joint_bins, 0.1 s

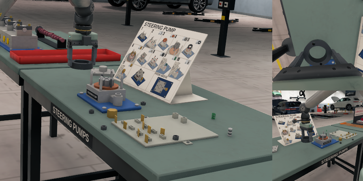R joints -5 35 26 93 -17 57 -53, 544 224 102, 0 0 -100, 100 0 0, 92. Torso joints 516. Base. Camera -196 -1389 460, 51 82 -25, 86 -51 7

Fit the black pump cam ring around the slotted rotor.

136 123 127 131 131 129 124 191 128 128 128 128
